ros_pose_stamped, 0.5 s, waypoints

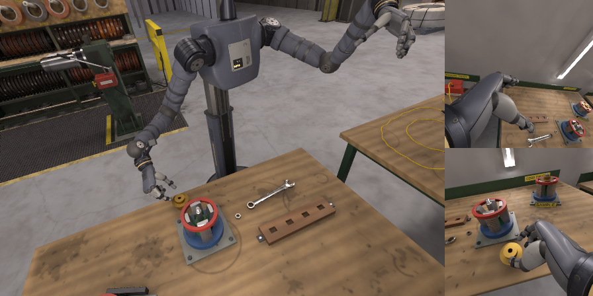R 294 -537 82, 46 48 -75, 72 -69 0, 27, tips 15 18 125, 15 75 125, 6 43 74, -10 40 66, -21 39 59. L 616 96 516, -4 -80 -59, -100 7 -2, 96, tips 15 12 123, 21 -106 124, 4 -106 125, -13 -107 122, -28 -104 102. Camera 886 -656 722, -65 42 -63, 61 79 -10
right_pose: {position: {x: 0.2943, y: -0.5370, z: 0.0817}, orientation: {x: -0.859, y: -0.367, z: -0.328, w: 0.141}}
right_gripper: {position: 0.0267}
right_thumb: {thumb_x: 0.0151, thumb_y: 0.0176, thumb_z: 0.1245}
right_index: {index_x: 0.0152, index_y: 0.0753, index_z: 0.1253}
right_middle: {middle_x: 0.0062, middle_y: 0.0433, middle_z: 0.0742}
right_ring: {ring_x: -0.0102, ring_y: 0.0401, ring_z: 0.0659}
right_little: {little_x: -0.0212, little_y: 0.0394, little_z: 0.0595}
left_pose: {position: {x: 0.6161, y: 0.0964, z: 0.5156}, orientation: {x: 0.607, y: -0.655, z: 0.315, w: 0.322}}
left_gripper: {position: 0.0960}
left_thumb: {thumb_x: 0.0150, thumb_y: 0.0120, thumb_z: 0.1231}
left_index: {index_x: 0.0211, index_y: -0.1056, index_z: 0.1242}
left_middle: {middle_x: 0.0040, middle_y: -0.1062, middle_z: 0.1253}
left_ring: {ring_x: -0.0126, ring_y: -0.1069, ring_z: 0.1215}
left_little: {little_x: -0.0281, little_y: -0.1044, little_z: 0.1022}

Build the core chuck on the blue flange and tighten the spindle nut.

right_pose: {position: {x: 0.3014, y: -0.5297, z: 0.0667}, orientation: {x: -0.859, y: -0.366, z: -0.328, w: 0.141}}
right_gripper: {position: 0.0271}
right_thumb: {thumb_x: 0.0151, thumb_y: 0.0175, thumb_z: 0.1245}
right_index: {index_x: 0.0152, index_y: 0.0754, index_z: 0.1253}
right_middle: {middle_x: 0.0060, middle_y: 0.0437, middle_z: 0.0744}
right_ring: {ring_x: -0.0103, ring_y: 0.0402, ring_z: 0.0659}
right_little: {little_x: -0.0208, little_y: 0.0395, little_z: 0.0593}
left_pose: {position: {x: 0.6161, y: 0.0961, z: 0.5156}, orientation: {x: 0.607, y: -0.655, z: 0.315, w: 0.322}}
